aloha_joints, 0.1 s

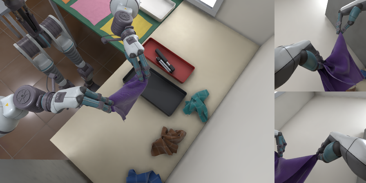R joints 37 59 -46 135 -28 -32 85, 598 -95 439, 76 44 -47, 41 23 88, 0, tips 19 50 153, 31 62 155, 6 62 154. L joints 20 49 -35 132 -21 -31 67, 596 100 344, 74 -35 -57, -52 23 -82, 0, tips 20 -48 154, 31 -63 155, 6 -62 155. Torso joints 569. Base. Camera 784 -166 1047, -21 27 -94, 78 63 0
[0.345, 0.861, -0.616, 2.304, -0.368, -0.546, 1.163, 0.00, 0.020, -0.048, 0.154, 0.031, -0.063, 0.155, 0.006, -0.062, 0.155, 0.637, 1.031, -0.811, 2.354, -0.485, -0.556, 1.488, 0.00, 0.019, 0.050, 0.153, 0.031, 0.062, 0.155, 0.006, 0.062, 0.154, 0.569, 0.000, 0.000, 0.000]

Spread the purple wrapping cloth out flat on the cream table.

[0.345, 0.861, -0.616, 2.304, -0.368, -0.546, 1.163, 0.00, 0.023, -0.070, 0.147, 0.029, -0.049, 0.150, 0.006, -0.055, 0.152, 0.637, 1.031, -0.810, 2.354, -0.485, -0.556, 1.488, 0.00, 0.023, 0.069, 0.147, 0.029, 0.049, 0.149, 0.006, 0.057, 0.152, 0.569, 0.000, 0.000, 0.000]
